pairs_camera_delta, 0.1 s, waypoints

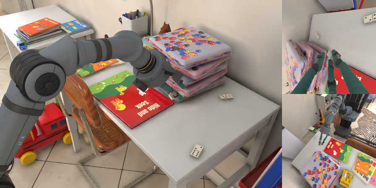R 125 -11 903, 55 38 74, 16 83 -54, 30. Base. Camera 653, 0 -79 -61

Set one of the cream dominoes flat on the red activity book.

position x=-72 y=-18 z=+37 rotation rx=-0.5 ry=-3.0 rz=-1.0 grip=-29 | base forward=+0 left=+0 turn_left=+0.0
